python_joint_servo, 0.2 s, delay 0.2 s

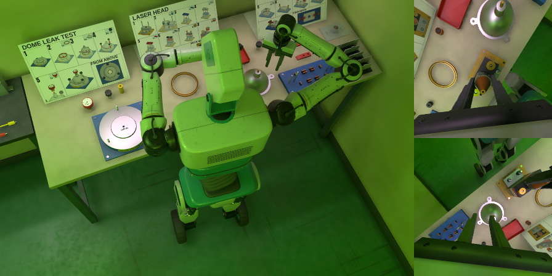R joints 127 75 -101 122 -68 107 89, 329 -333 1112, 0 0 -100, 64 77 0, 35. L joints 96 -7 -86 89 -84 94 48, 340 -115 1018, 0 0 -100, -74 -67 0, 44. Torso joints 397. Base. Camera -540 285 2506, 39 -16 -91, -28 -96 5
right.servo_j([2.224, 1.318, -1.754, 2.137, -1.186, 1.862, 1.552])
right.gripper.move(0.035)
left.servo_j([1.674, -0.120, -1.493, 1.554, -1.469, 1.639, 0.846])
left.gripper.move(0.044)
torso.move(0.397)
base.move(0.000, 0.000, 0.000)

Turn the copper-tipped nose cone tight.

right.servo_j([2.223, 1.318, -1.755, 2.136, -1.187, 1.862, 1.551])
left.servo_j([1.663, -0.123, -1.483, 1.550, -1.481, 1.649, 0.398])
left.gripper.move(0.033)
